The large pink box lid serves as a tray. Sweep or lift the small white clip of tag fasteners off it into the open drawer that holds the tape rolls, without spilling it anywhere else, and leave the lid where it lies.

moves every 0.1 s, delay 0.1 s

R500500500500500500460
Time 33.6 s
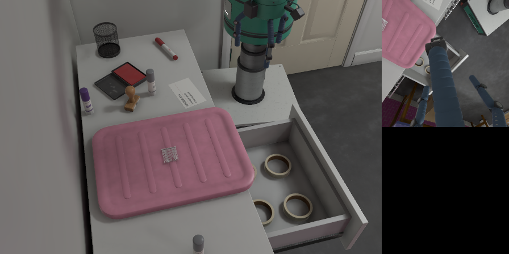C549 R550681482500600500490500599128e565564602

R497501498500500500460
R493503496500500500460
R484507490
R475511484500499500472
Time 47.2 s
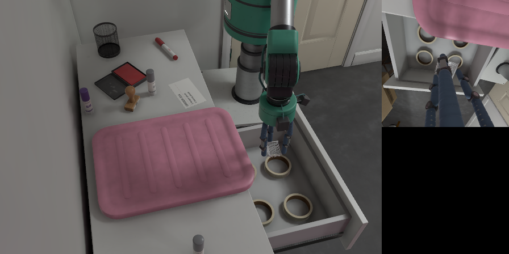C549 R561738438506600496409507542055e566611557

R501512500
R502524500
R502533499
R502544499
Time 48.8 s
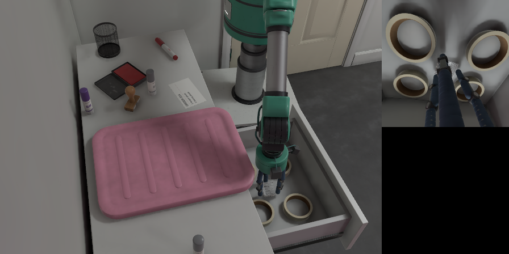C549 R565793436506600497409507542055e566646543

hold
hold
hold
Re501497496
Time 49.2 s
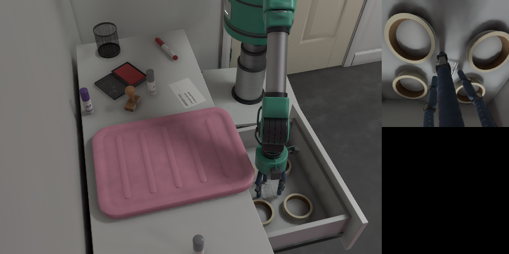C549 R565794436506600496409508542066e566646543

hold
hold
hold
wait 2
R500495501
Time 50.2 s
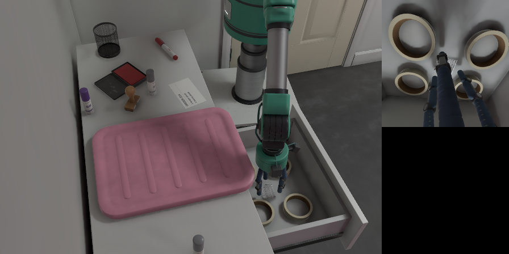C549 R564790437506600496409508542066e566642544

R497453503
R497447502
R496446502
R496445502
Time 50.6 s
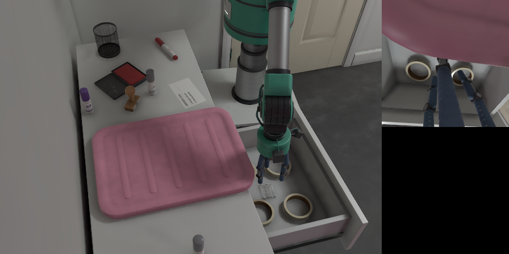C549 R563771437506600495409508542066e566629549

R496445502501500500540
R497451502501500500540
R497459502501500500540
R498471501501500500540
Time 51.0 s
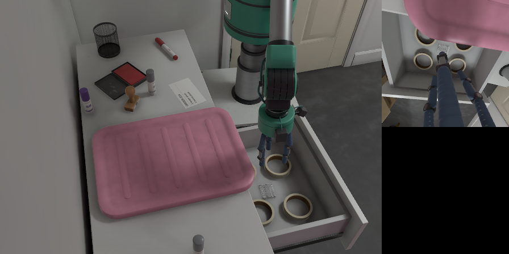C549 R562748438506600495409508542066e566615555

R499481500501500500540
R499492501501500500540
R499497500500500500521
hold
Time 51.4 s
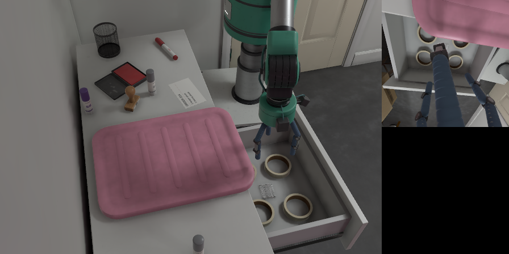C549 R561739439506600496409507542106e566611557

hold
hold
hold
hold
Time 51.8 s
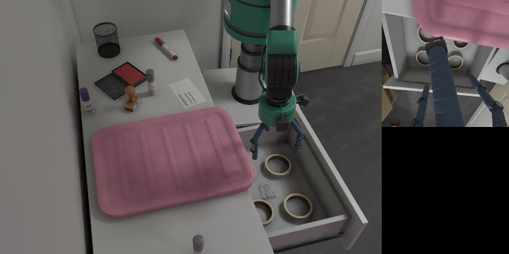C549 R561739439507600496409508542128e565611557

hold
hold
hold
hold
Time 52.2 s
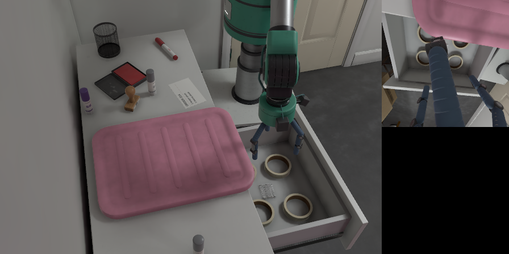C549 R561739438506600496409508542128e565611557

hold
hold
hold
hold
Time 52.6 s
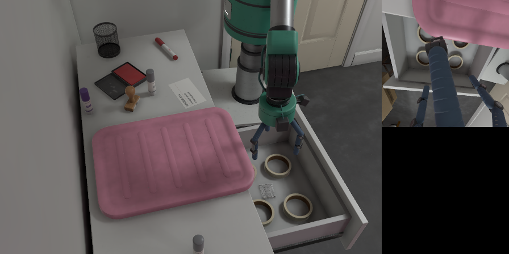C549 R561739438506600496409508542128e565611557

done
